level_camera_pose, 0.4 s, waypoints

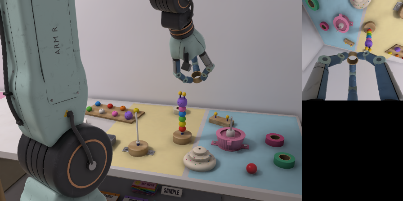R 116 248 801, 29 86 41, -78 -4 62, 25, tips 0 -21 146, 18 11 146, -18 10 146. Base. Camera 475, -1 37 93, 100 4 0
R529562450529586541422496562025t500500500i500500500m500500500 B500500500

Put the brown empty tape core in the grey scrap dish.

R507562451526577558410497544011t500510496i488492494m513492494
